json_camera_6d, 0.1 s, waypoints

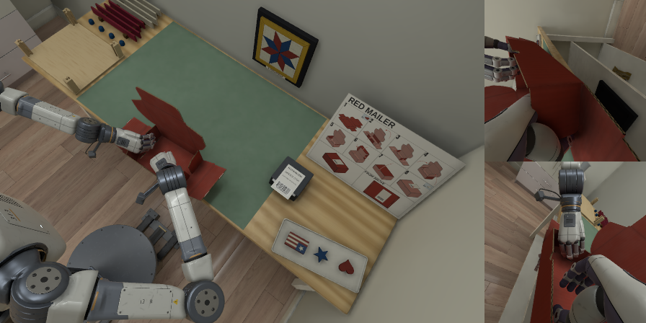R -265 39 988, 3 29 96, -61 -75 25, 29, tips 16 28 123, 21 71 125, 4 72 125, -13 74 121, -28 76 109. L -373 -81 1122, 44 -24 86, -77 -59 23, 0, tips 18 -44 121, 20 -58 125, 4 -57 124, -12 -55 122, -27 -57 109. Base. Camera 1837, 5 -39 -92
{"right": {"position": [-0.265, 0.039, 0.988], "rotation": [-0.789, 0.594, -0.156, -0.613, -0.749, 0.250], "gripper": 0.029, "thumb": [0.016, 0.028, 0.123], "index": [0.021, 0.071, 0.125], "middle": [0.004, 0.072, 0.125], "ring": [-0.013, 0.074, 0.121], "little": [-0.028, 0.076, 0.109]}, "left": {"position": [-0.373, -0.081, 1.122], "rotation": [-0.455, 0.771, 0.446, -0.773, -0.590, 0.232], "gripper": 0.000, "thumb": [0.018, -0.044, 0.121], "index": [0.020, -0.058, 0.125], "middle": [0.004, -0.057, 0.124], "ring": [-0.012, -0.055, 0.122], "little": [-0.027, -0.057, 0.109]}, "base": [0.000, 0.000, 0.000]}

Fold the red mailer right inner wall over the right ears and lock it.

{"right": {"position": [-0.195, 0.105, 0.964], "rotation": [-0.642, 0.762, 0.080, -0.744, -0.645, 0.174], "gripper": 0.042, "thumb": [0.015, 0.016, 0.125], "index": [0.021, 0.073, 0.125], "middle": [0.004, 0.073, 0.125], "ring": [-0.013, 0.074, 0.121], "little": [-0.028, 0.075, 0.109]}, "left": {"position": [-0.377, -0.078, 1.140], "rotation": [-0.450, 0.767, 0.458, -0.785, -0.584, 0.207], "gripper": 0.000, "thumb": [0.019, -0.066, 0.110], "index": [0.020, -0.043, 0.118], "middle": [0.004, -0.051, 0.121], "ring": [-0.012, -0.051, 0.120], "little": [-0.028, -0.057, 0.110]}, "base": [0.000, 0.000, 0.000]}
